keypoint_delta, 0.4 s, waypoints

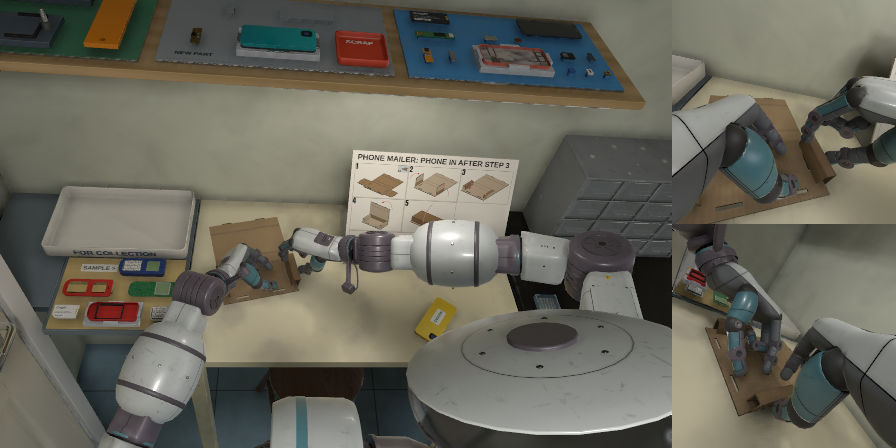R 14 1080 797, -34 92 19, -81 -39 43, 18, tips 17 30 153, 23 81 154, 9 56 79. L -45 1101 769, 68 71 19, 28 -2 -96, 20, tips 22 -30 153, 23 -86 155, 9 -54 93. Base. Camera 1122, 8 75 65, 99 -11 0

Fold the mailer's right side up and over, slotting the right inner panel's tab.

R507505492482495509474480513t505495500i499506501m499499512 L503512500501502495498502505t496505501i499498500m500500500 B500500500
